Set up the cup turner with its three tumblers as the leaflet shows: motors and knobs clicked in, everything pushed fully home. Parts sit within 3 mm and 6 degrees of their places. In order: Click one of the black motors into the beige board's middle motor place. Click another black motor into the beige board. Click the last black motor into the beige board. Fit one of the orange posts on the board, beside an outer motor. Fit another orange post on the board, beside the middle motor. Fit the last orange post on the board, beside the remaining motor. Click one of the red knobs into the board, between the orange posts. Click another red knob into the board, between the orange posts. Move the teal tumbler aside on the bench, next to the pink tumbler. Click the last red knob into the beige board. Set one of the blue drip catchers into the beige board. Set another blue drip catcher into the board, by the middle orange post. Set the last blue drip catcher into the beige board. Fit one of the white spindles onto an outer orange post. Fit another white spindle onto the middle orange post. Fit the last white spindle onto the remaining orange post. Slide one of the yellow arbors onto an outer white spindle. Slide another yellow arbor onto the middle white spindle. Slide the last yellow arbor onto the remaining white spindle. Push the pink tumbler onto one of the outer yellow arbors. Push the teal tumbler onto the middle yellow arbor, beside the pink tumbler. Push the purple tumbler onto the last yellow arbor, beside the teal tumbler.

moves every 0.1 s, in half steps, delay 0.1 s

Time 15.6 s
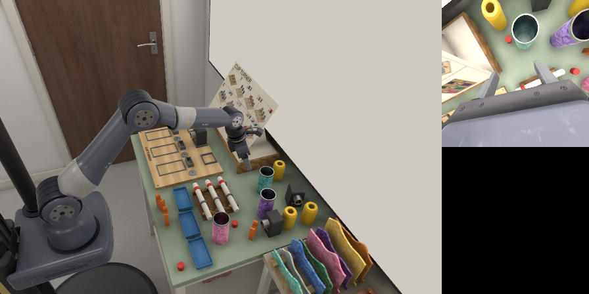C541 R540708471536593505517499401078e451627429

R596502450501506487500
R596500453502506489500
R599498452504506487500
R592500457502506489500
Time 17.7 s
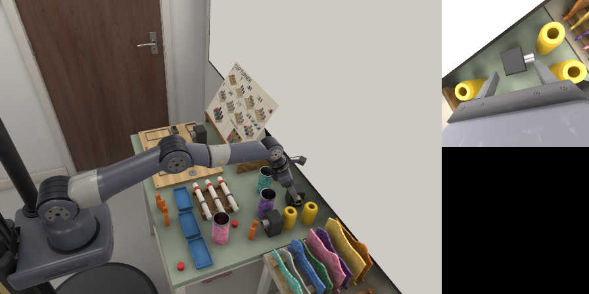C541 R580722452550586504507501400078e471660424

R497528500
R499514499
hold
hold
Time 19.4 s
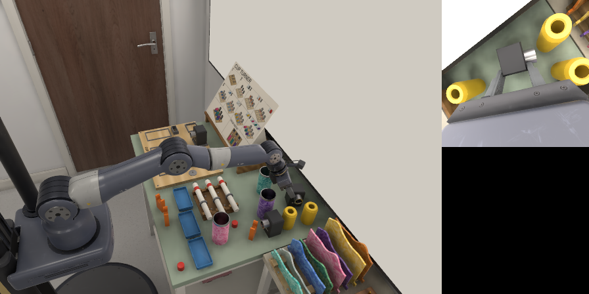C541 R580723452550587504507500400050e471660424

R486438495
R477426492
R470412491
R464402489
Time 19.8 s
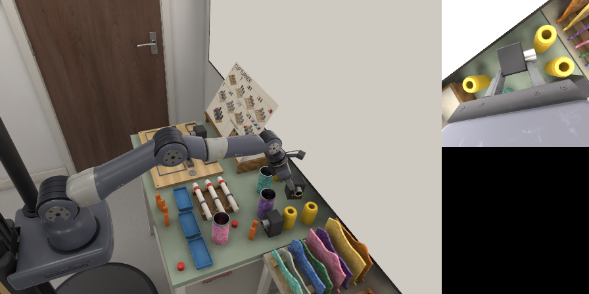C541 R575708451550587504507500400050e466646423

R466402487
R470410488
R476428491
R483452495
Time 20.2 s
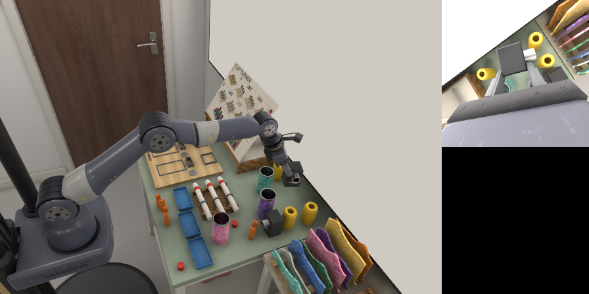C541 R569690449550587504507500400050e459633420

R491472497
hold
hold
hold
B500504500
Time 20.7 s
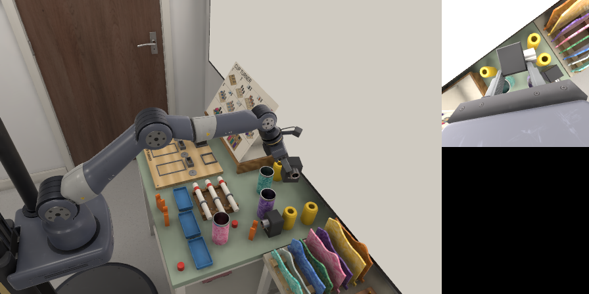C541 R568687449550587504507500400050e458632420

B499516500
B498529500
B498534500
R496496504499502499500 B498527501
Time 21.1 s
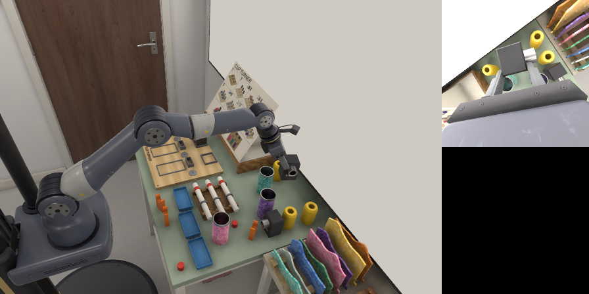C541 R564687456550587504507500400050e454632429

hold
hold
hold
R499496499
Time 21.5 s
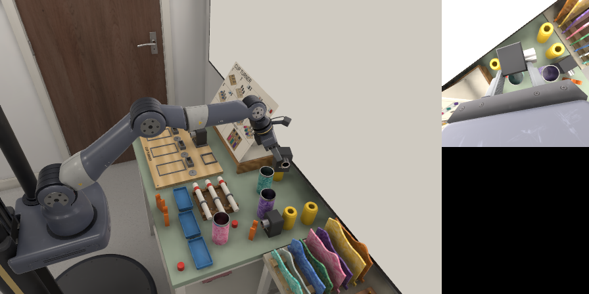C541 R562687461550587503506500400050e453632432

hold
hold
hold
R490496505500504500500
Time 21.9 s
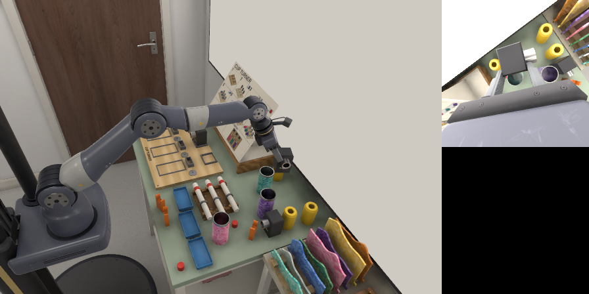C541 R562686461550587503506500400050e453632433

R481496512500508500500
R467496524500516497500
R455496534501524499500
R441496546500532500500
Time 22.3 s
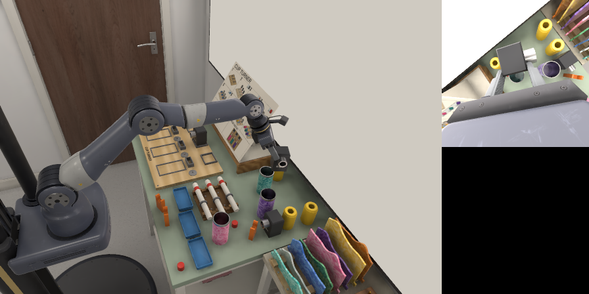C541 R557686465550586499497500400050e448628436

R434496551500536500500
R431498551500536500500
R430500552500536500500
R430508552500536500500
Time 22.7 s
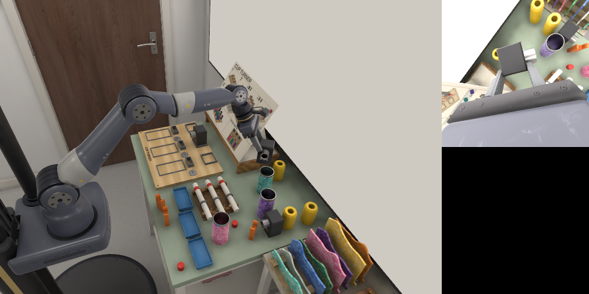C541 R543686476548587485470500404050e441625445

R430514552500536500500
R430520552500536500500
R431522554500536500500
R430526552500538500500
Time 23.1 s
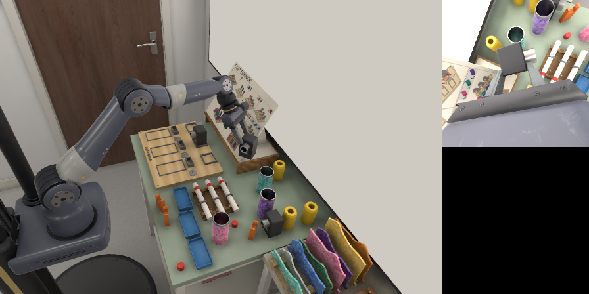C541 R528690488542587473446500416050e437628454

R428530554501536499500
R430536552501536499500
R428540554500536500500
R428548554500536500500
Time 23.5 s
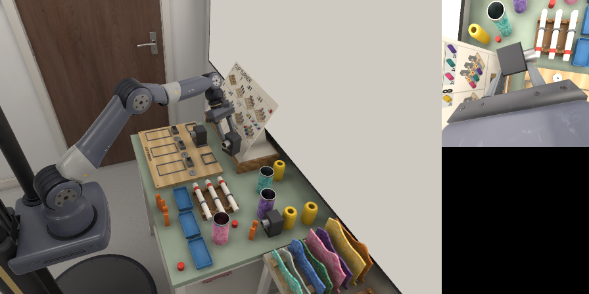C541 R513698501533587463424501435050e435634464

R431548551500536500500
R437544545500532500500
R449536537500526500500
R464532527500518500500
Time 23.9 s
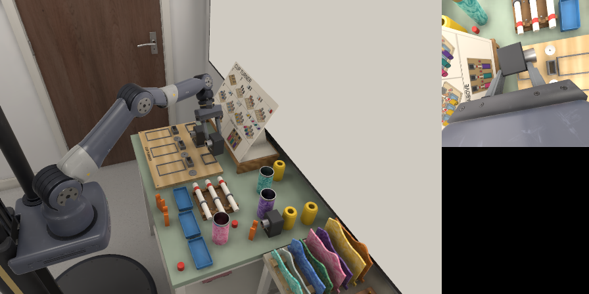C541 R499709512522587456410501456050e433645474

R478528515500512500500
R489524503
R496520499
R499514499
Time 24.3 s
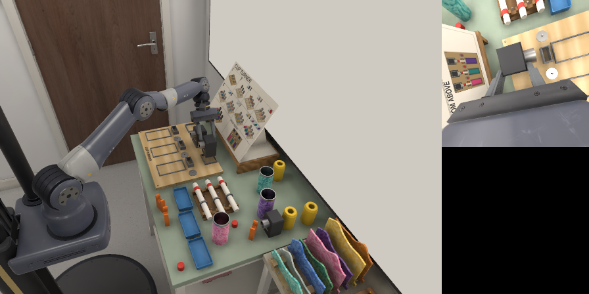C541 R494715515519587454407500463050e433649476

R500506497
hold
hold
hold
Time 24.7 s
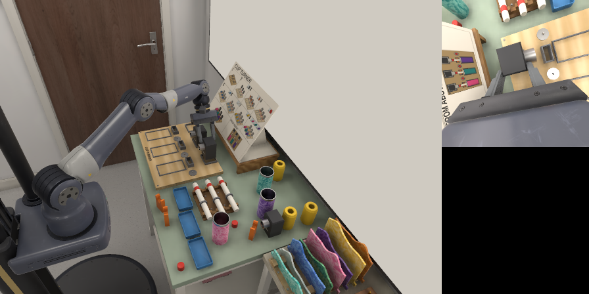C541 R495717515519587454407500463050e433649476

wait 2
R498500496
R498502493
R498502490
R498504490501502499500
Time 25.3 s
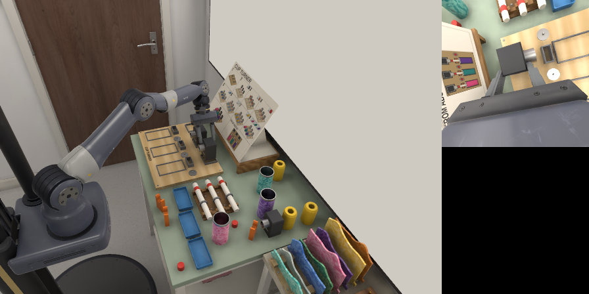C541 R495718514519587454407500463050e433649476

R500506494
R500510497500500500500
R500514497
R498518496
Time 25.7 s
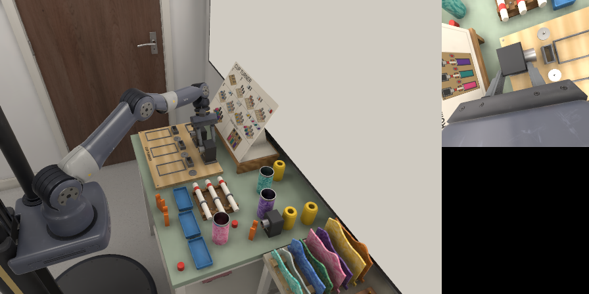C541 R495721514519587455407501463050e434649476

R498518496
R498520496
R498524496
R498526496
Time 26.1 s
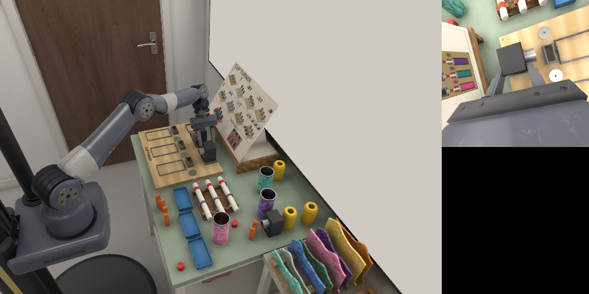C541 R495722514520587454407502463050e434650476

hold
hold
R498508496
R499494499
R499492499
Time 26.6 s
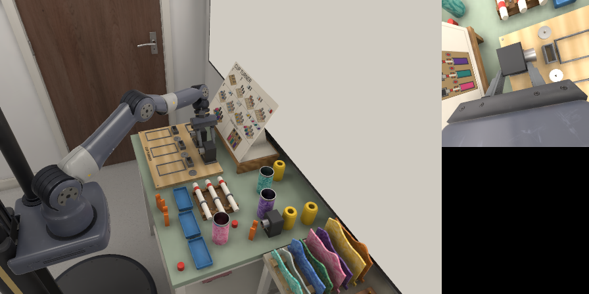C541 R495722514519587454407501463050e434650476

hold
R499490499
hold
R499492499501500501516
hold
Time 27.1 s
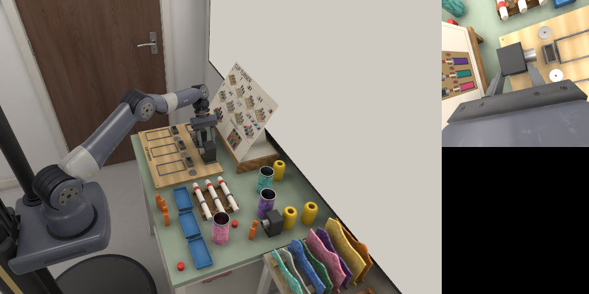C541 R495722514519587454407501463053e433650476

hold
hold
R497498497
R497480497
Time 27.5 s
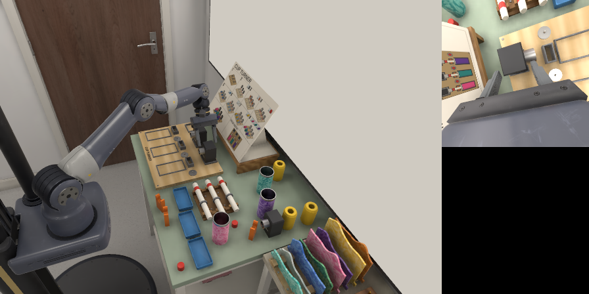C541 R495721514519587455407501463066e434649476

R498462496
R505454488500496500500
R513456477500490500500
R524472459500482500500
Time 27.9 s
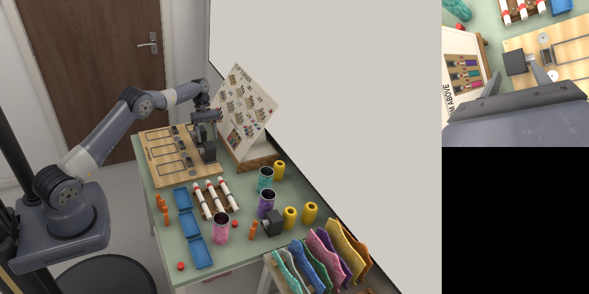C541 R496712512520587455408501460066e433644473

R535486442500476500500
R543496430501470501500
R549496423501464501500
R552494420500462500500
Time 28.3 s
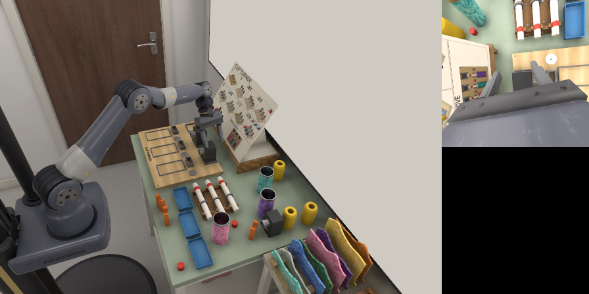C541 R506711498529587461420500440066e433632463

R551494422500464500500
R549494420500462500500
R551494419501462501500
R549494420501464501500
